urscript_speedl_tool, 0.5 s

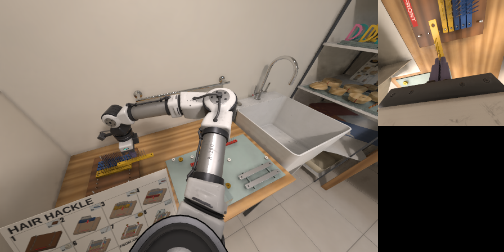R -262 495 359, 0 100 0, -35 0 94, 2. Base. Camera 1418, 0 66 75, 100 0 0

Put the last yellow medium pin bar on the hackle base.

speedl(in_tool([0.214, 0.014, 0.021, 0.00, 0.01, 0.02]), a=5)
rq_move(255)
set_base([0.000, 0.000, 0.000])
